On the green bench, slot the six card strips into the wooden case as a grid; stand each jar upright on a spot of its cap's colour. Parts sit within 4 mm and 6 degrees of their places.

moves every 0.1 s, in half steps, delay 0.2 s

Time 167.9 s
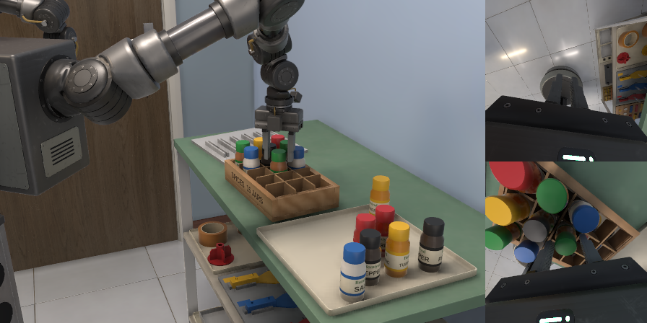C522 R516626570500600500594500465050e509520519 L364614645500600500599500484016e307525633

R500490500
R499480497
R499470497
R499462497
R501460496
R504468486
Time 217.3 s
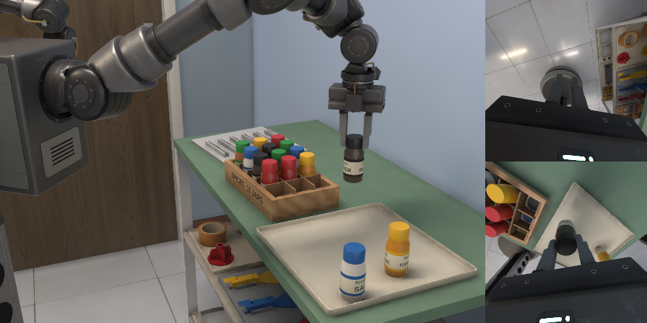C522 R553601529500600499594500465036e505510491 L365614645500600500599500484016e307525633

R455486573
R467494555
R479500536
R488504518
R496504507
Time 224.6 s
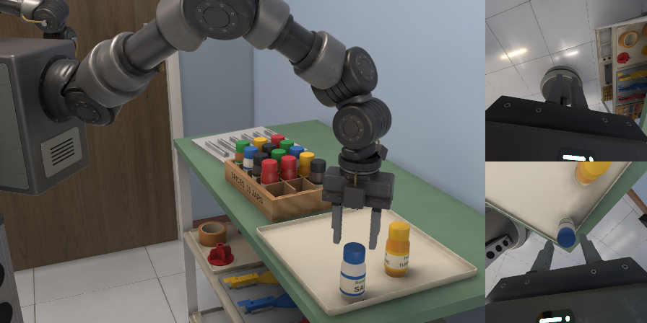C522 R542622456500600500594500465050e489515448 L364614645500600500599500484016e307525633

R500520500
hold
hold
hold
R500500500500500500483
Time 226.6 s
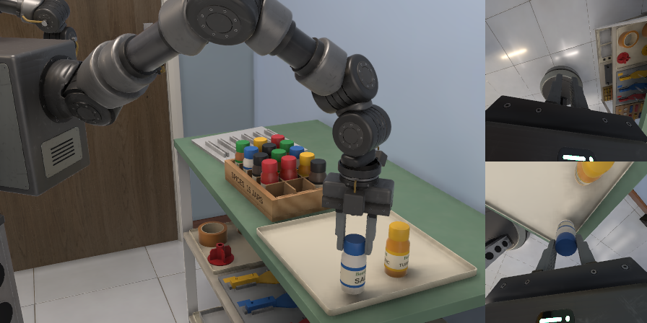C522 R542624456500600500594500465037e490517448 L365614645500600500599500484016e307525633

R490452563
R486462584
R483470599
R483476611e512482536
R482476615e516484541
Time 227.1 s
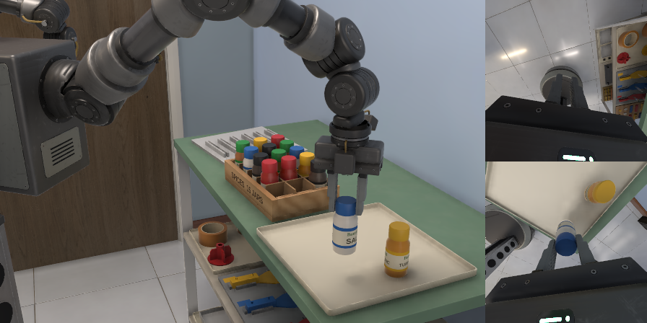C522 R539611471500600500593500465037e487509452 L365614645500600500599500484016e307525633

R481478617e519488544
R480476618e523492546
R480476616e524492551
R480476616e522492557
R480476618e522492565
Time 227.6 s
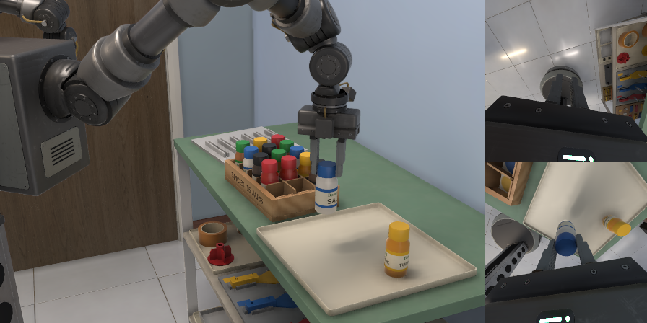C522 R535605500500600499593500464037e491505463 L365614645500600500599500484016e307525633

R480476618e522492569
R482476615e519490574
R483478611e513488575
R483482599
R486488584
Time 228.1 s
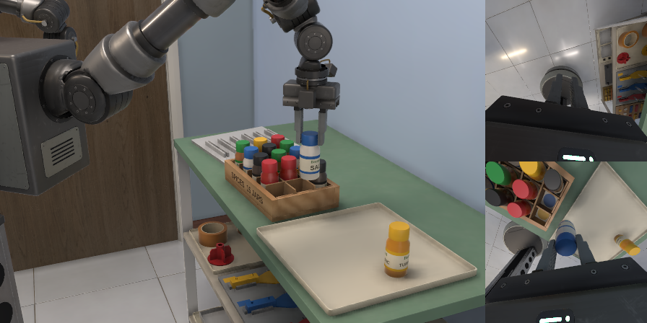C522 R530599529500600499593500464037e497503480 L365614645500600500599500484016e307525633

R490494560
R494498539
R497502519
R499504509
hold
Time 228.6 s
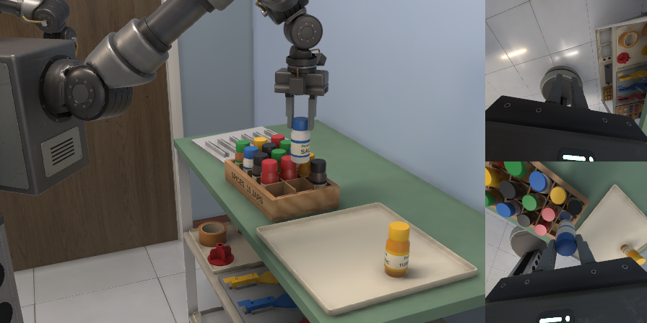C522 R527597546500600500593500465037e498501495 L365614645500600500599500484016e307525633

hold
hold
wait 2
R501504498
R500512500
R498530499
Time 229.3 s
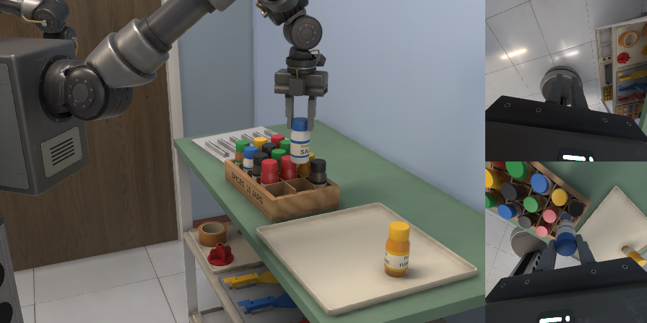C522 R527598547500600500594500465037e499502496 L365614645500600500599500484016e307525633

R498546499
R499562497
R498568499
R500566500
R500560500
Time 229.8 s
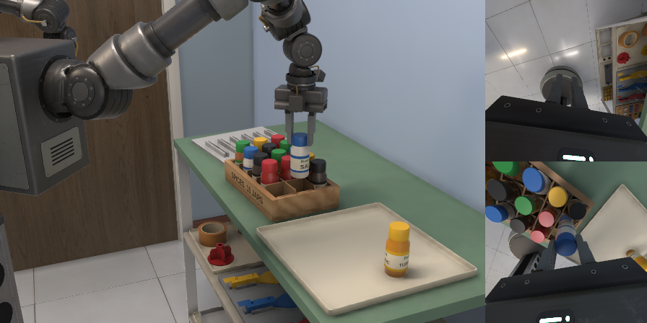C522 R527609547500600500593500464037e503507496 L365614645500600500599500484016e307525633

R498552499
R498544499e514522511
R500534500
R500526500
R500516500
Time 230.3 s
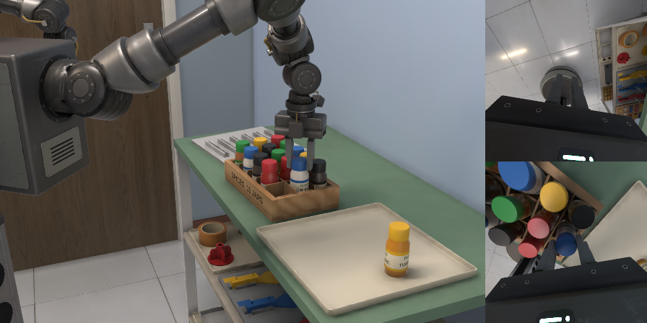C522 R527623547500600500593500465037e509515499 L365614645500600500599500484016e307525633

R498510499
hold
hold
R500506500
hold
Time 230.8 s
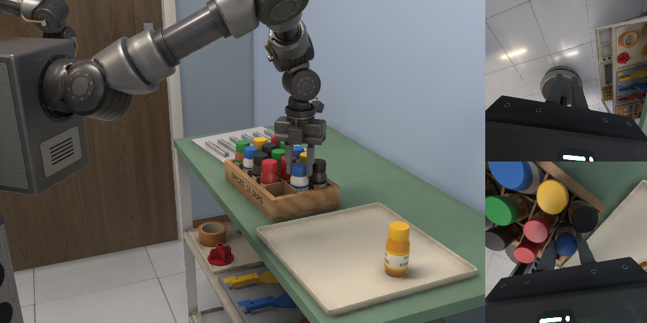C522 R527626547500600500593500465037e510517500 L364614645500600500599500484016e307525633

R500506500500500500514
hold
hold
hold
hold
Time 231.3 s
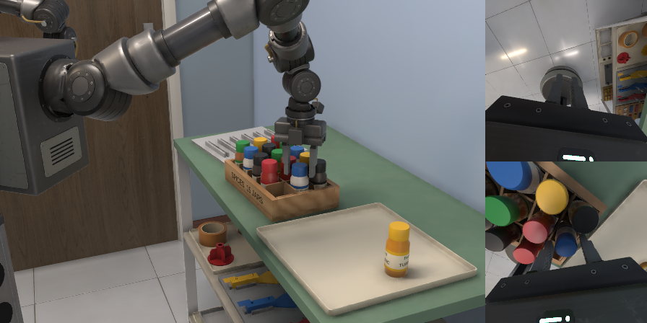C522 R527627547500600500593500465051e510518500 L364614645500600500599500484016e307525633

hold
R500496500
R500492500
R500480500
R498468499
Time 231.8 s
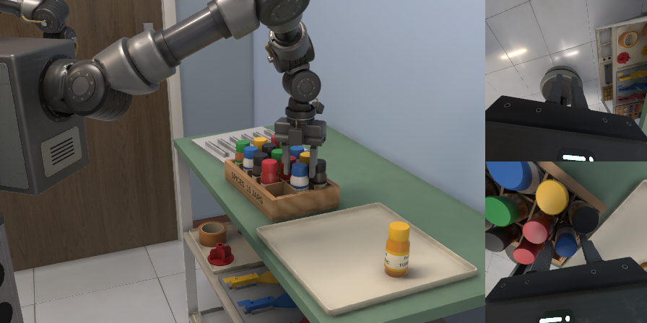C522 R527626547500600500593500465051e510518500 L364614645500600500599500484016e307525633

R499460497
R501458496
R508466488
R514476475
R525488454
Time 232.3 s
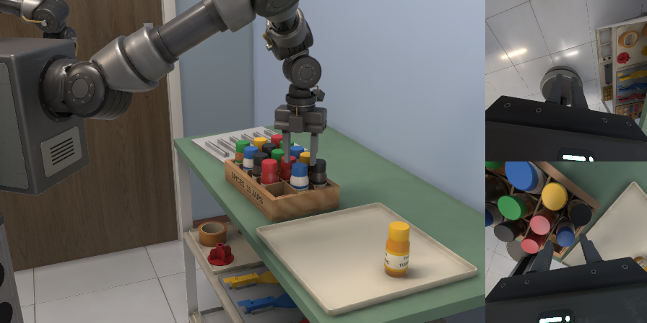C522 R527618546500600500594500465051e507513498 L364614645500600500599500484016e307525633

R535494435
R545500417e493502445
R551500404e489500443
R555500397e488500445
R556500396e489502450
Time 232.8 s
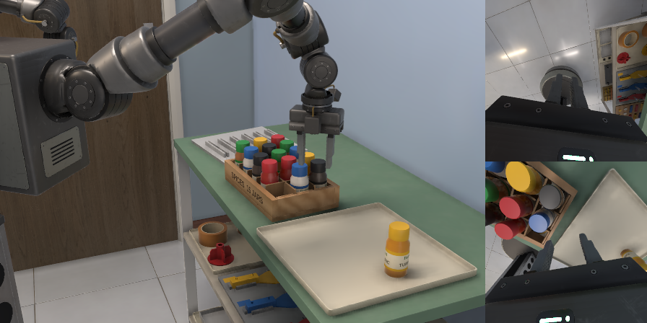C522 R536615531500600500594500465051e506512488 L365614645500600500599500484016e307525633

R557500394e490502457
R557500394e491504466
R557500394e494506472
R557500394
R557500398
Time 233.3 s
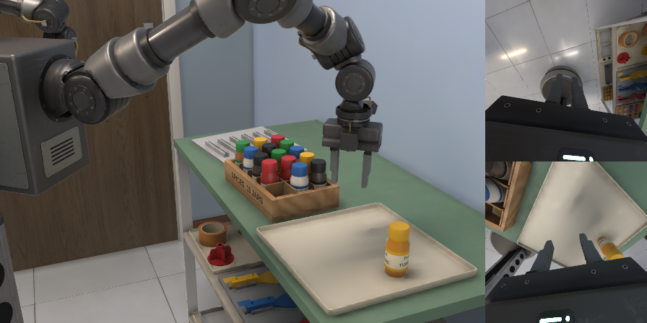C522 R549615507499600500594501465051e503513475 L365614645500600500599500484016e307525633

R554502402
R547504414
R538508427
R527510451
R518512469
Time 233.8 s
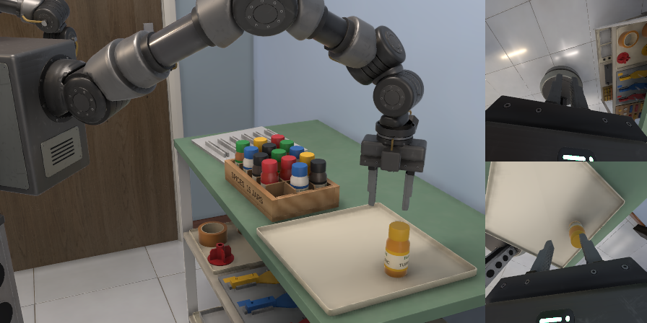C522 R563616480499600500594501465051e504517471 L365614645500600500599500484016e307525633

R508510484
R502508494
R500504500
hold
hold
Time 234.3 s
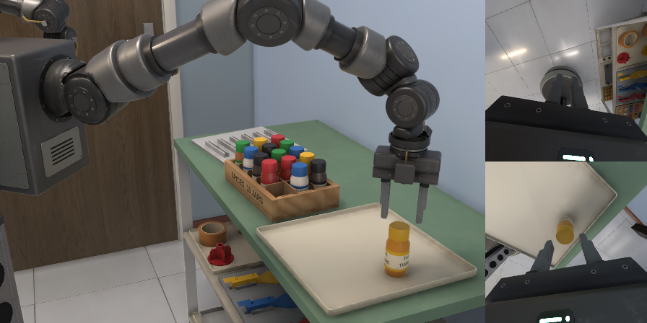C522 R567619474500600500594500465051e506521470 L365614645500600500599500484016e307525633

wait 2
R500500500
R500502500
R497512501
R496522502
R496532502
R499534502
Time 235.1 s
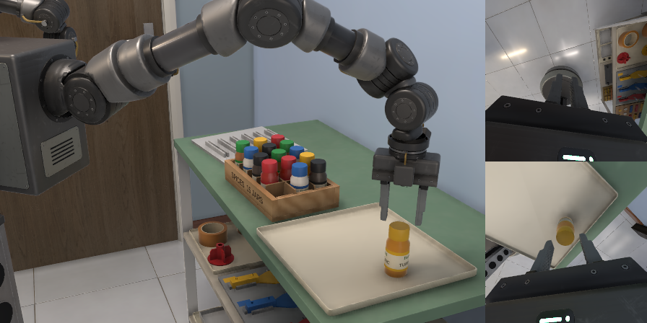C522 R566620474500600500594500465051e506522470 L364614645500600500599500484016e307525633

R499532502
R500524500
R500514500
hold
hold
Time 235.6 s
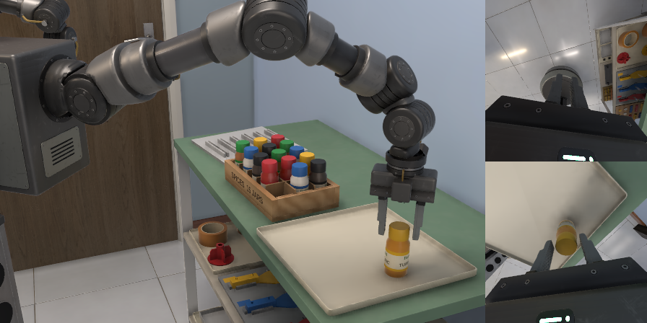C522 R566628474500600500594500465051e508527469 L365614645500600500599500484016e307525633

R498498499500500500482
hold
hold
hold
hold
R499500502500500500495
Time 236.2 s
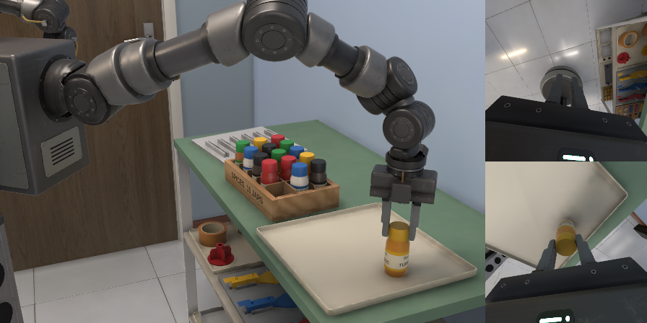C522 R566628474500600500594500465036e508527469 L365614645500600500599500484016e307525633

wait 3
R500496500
R500490500
R500476500
R497462501
R493450507
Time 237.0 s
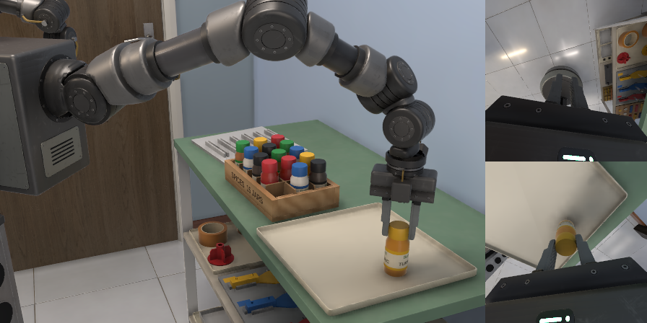C522 R566628474500600500594500465036e508527469 L365614645500600500599500484016e307525633

R486444517
R475444534
R462450551e471448508
R448460569e471450508
R439468579e473458504
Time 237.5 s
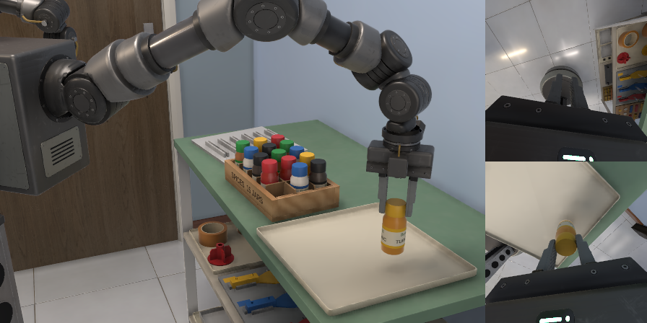C522 R564616478500600500594500465036e504518470 L365614645500600500599500484016e307525633

R430472588e476462504
R429474590e478466507
R428474592
R429474595
R429474595
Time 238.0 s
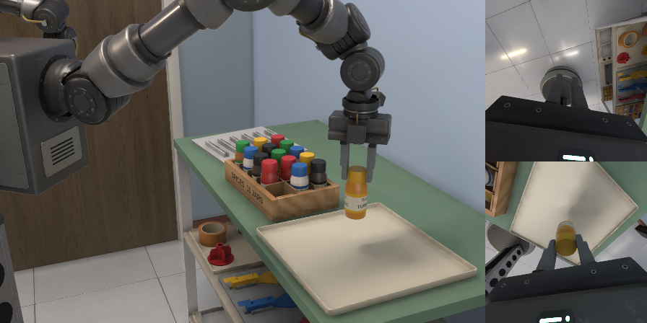C522 R548607498500600499593500465036e497507471 L365614645500600500599500484016e307525633

R429474595
R429474595e492476538
R430476593
R434478586
R440482578e503494535
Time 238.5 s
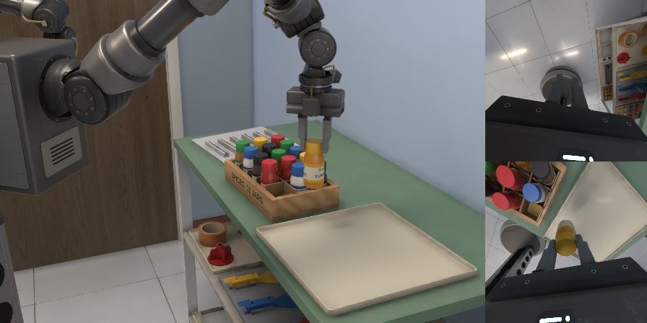C522 R530601522500600499594500465036e495501478 L365614645500600500599500484016e307525633

R453490560e511506524
R466496545e513510520
R480502527
R490504515
R497504505
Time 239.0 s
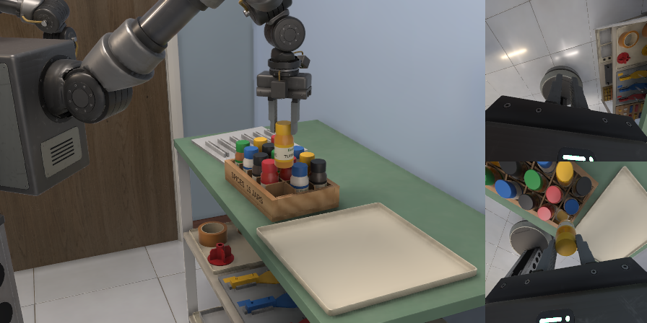C522 R516597540500600500593500465036e495499486 L364614645500600500599500484016e307525633

hold
hold
R500500500
hold
hold
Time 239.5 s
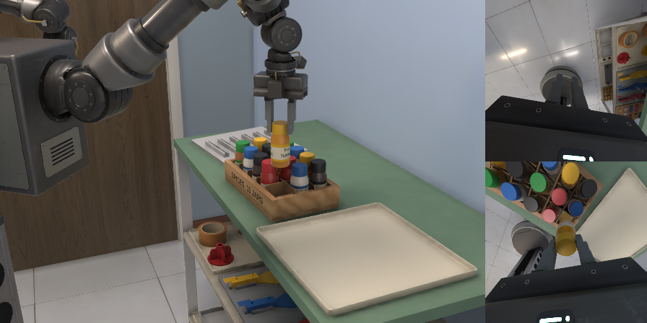C522 R515598541500600500593500465036e496500488 L365614645500600500599500484016e307525633

hold
R500504500
R500512500
R498528499
R498546499
R500562500
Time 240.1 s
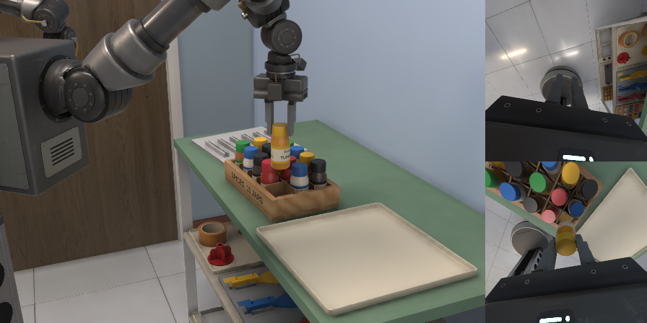C522 R515600542500600500594500465036e497500488 L364614645500600500599500484016e307525633

R500570500
R500568500
R498560499
R498552499
R498544499
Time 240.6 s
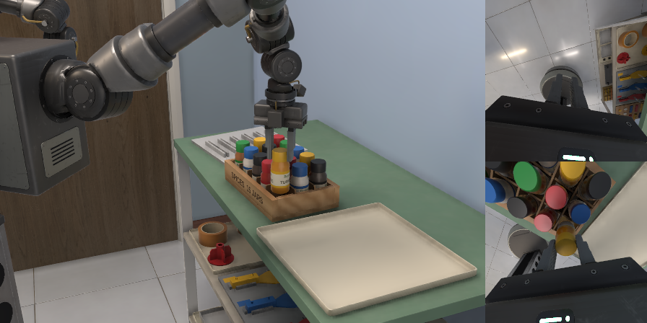C522 R515614542499600500593500465036e504509491 L365614645500600500599500484016e307525633

R500534500
R500526500
R500516500
R500510500
hold
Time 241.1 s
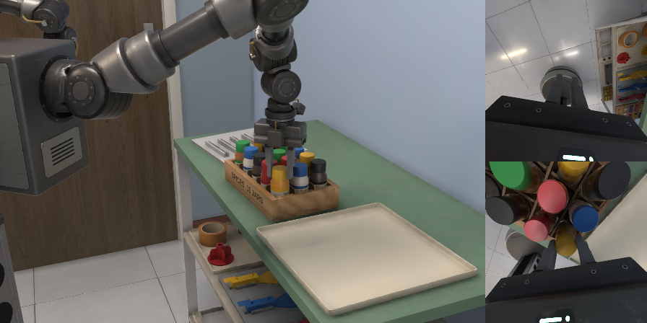C522 R515626541500600500593500465036e509516493 L365614645500600500599500484016e307525633

hold
hold
R500506500500500500514
hold
hold
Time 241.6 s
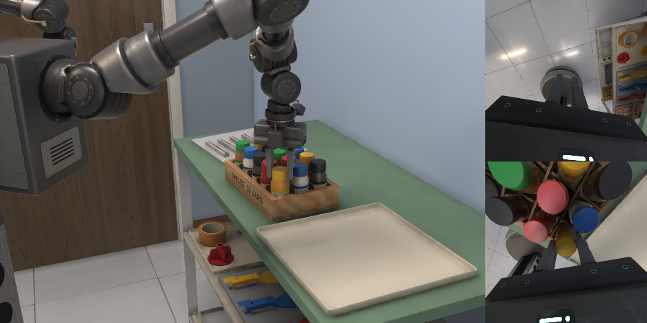C522 R515626541500600500594500465036e509517493 L364614645500600500599500484016e307525633

hold
hold
hold
R498496499
R500490500
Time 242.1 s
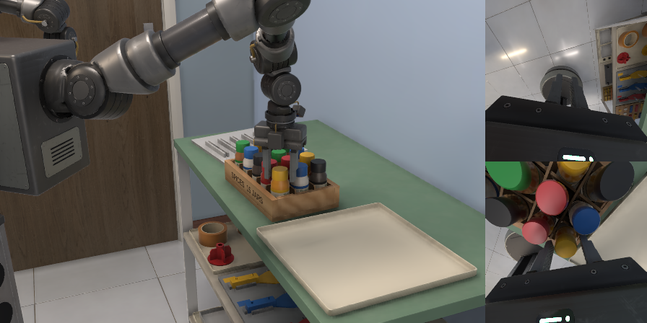C522 R515627542500600500594500465050e509517494 L365614645500600500599500484016e307525633

R500476500
R497458498e479468491
R491436496e470454483
R483418494500500500520e461446475
R474408488e452440467
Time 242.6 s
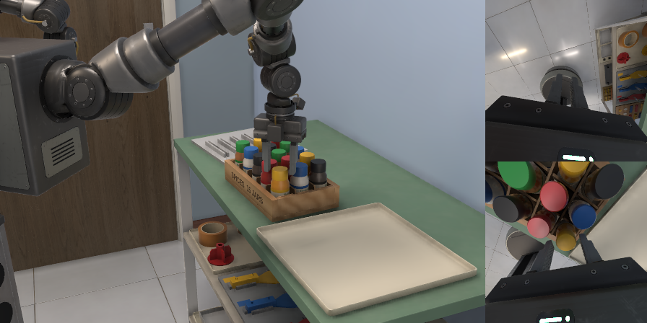C522 R515620541500600500594500465050e507514492 L365614645500600500599500484016e307525633

R466406483
R463414483
R465430484
R474454488
R484472492e489494481
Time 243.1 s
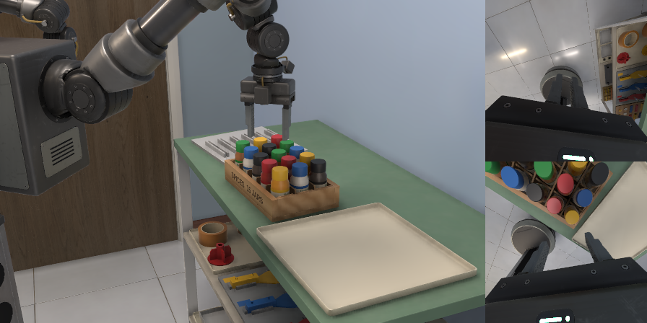C522 R508600538500600500594500465070e495500484 L364614645500600500599500484016e307525633

R492486497e504508486
Re511514490
hold
hold
hold
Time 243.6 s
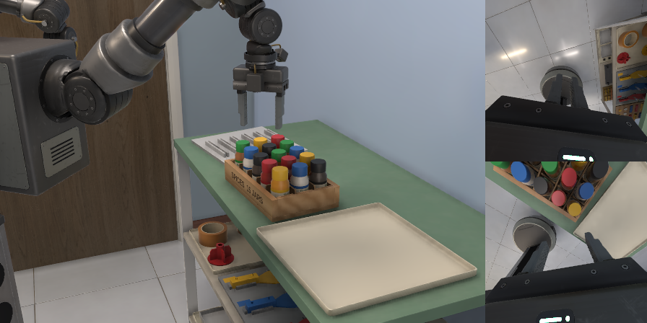C522 R504593536500600500594500465070e492498479 L365614645500600500599500484016e307525633

hold
hold
hold
hold
hold
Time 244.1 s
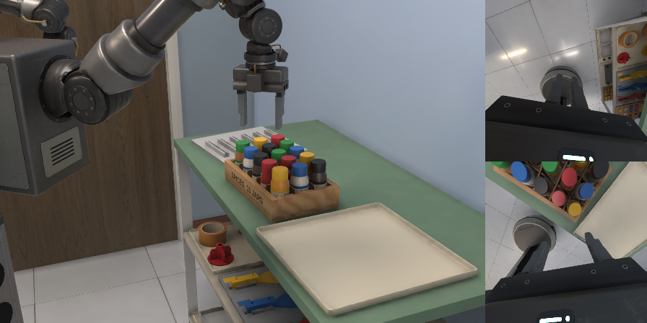C522 R504593537500600500594500465070e493498479 L364614645500600500599500484016e307525633

hold
hold
hold
hold
hold
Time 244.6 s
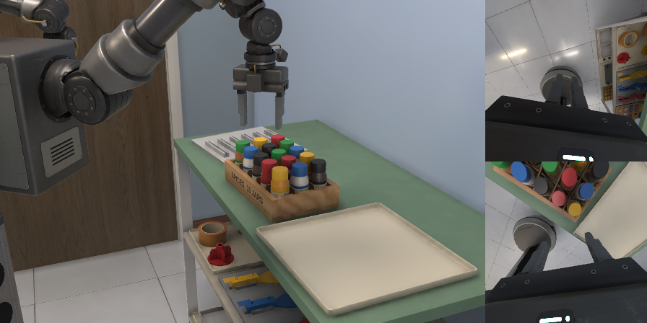C522 R504593537500600500594500465070e493498479 L364614645500600500599500484016e307525633

done
